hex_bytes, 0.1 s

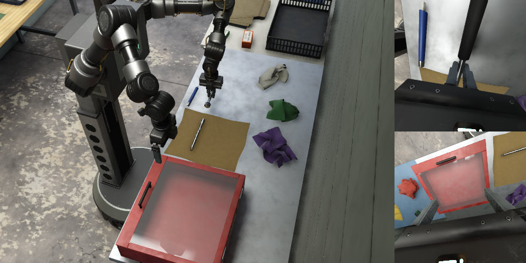R -138 1131 870, 0 100 0, 36 0 93, 110. L 34 1479 1466, 0 100 0, 96 0 -28, 13. Base. Camera 1545, -2 77 64, 100 3 0

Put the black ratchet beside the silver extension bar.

8008008008008008000006EB7CE804800800800F0F800800800
